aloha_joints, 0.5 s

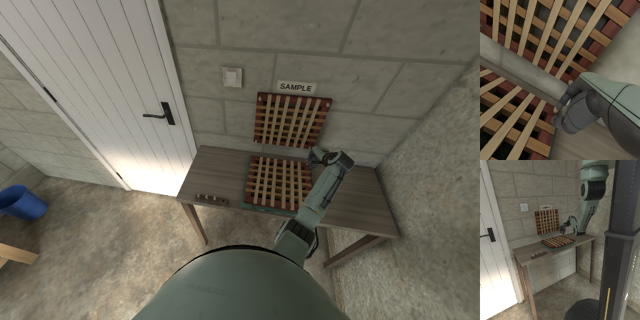R joints 38 35 70 27 -67 -28, 717 -347 72, 17 10 -98, 97 -17 15, 6, tips 19 38 148, 21 73 149, 8 52 89, -14 49 79. Torso joints 619. Base. Head 1 49. Camera 106 3 796, 66 1 -75, 2 -100 0
[0.659, 0.608, 1.228, 0.475, -1.178, -0.485, 0.05, 0.019, 0.038, 0.148, 0.021, 0.073, 0.149, 0.008, 0.052, 0.089, -0.014, 0.049, 0.079, 0.619, 0.000, 0.000, 0.000, 0.022, 0.856]

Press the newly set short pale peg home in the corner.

[0.657, 0.607, 1.174, 0.479, -1.142, -0.506, 0.07, 0.019, 0.037, 0.148, 0.020, 0.077, 0.150, 0.008, 0.053, 0.089, -0.014, 0.049, 0.079, 0.618, 0.000, 0.000, 0.000, 0.022, 0.859]
